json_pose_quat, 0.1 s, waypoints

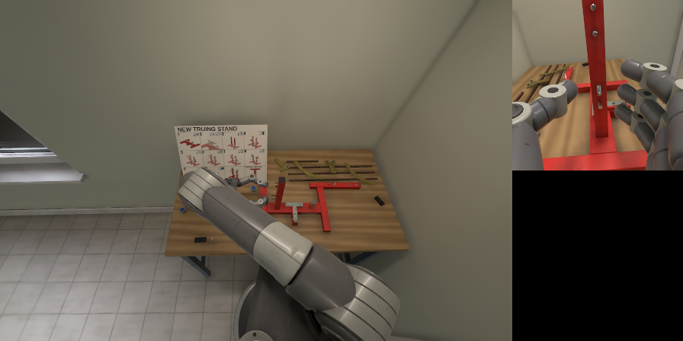R 431 237 168, 17 -99 -1, -98 -16 -12, 47, tips 0 -36 176, 30 34 178, 0 34 178, -30 34 178. Base. Camera 9 172 980, 54 12 -83, 22 -98 0
{"arm": {"position": [0.431, 0.237, 0.168], "rotation": [0.422, 0.515, -0.490, 0.562], "gripper": 0.047, "thumb": [0.000, -0.036, 0.176], "index": [0.030, 0.034, 0.178], "middle": [0.000, 0.034, 0.178], "ring": [-0.030, 0.034, 0.178]}, "base": [0.000, 0.000, 0.000]}

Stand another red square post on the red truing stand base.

{"arm": {"position": [0.449, 0.246, 0.178], "rotation": [0.279, 0.387, -0.630, 0.613], "gripper": 0.052, "thumb": [0.000, -0.039, 0.176], "index": [0.030, 0.037, 0.178], "middle": [0.000, 0.037, 0.178], "ring": [-0.030, 0.037, 0.178]}}
